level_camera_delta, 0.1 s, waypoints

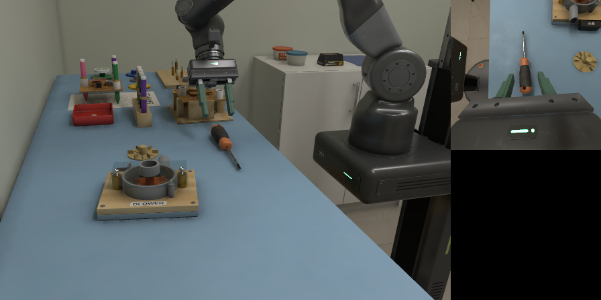R -9 278 908, 17 79 -59, -96 0 -27, 50. Base. Camera 1172, 1 38 92, 100 -3 0

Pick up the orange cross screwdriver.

R500502500501500500500 B500500500
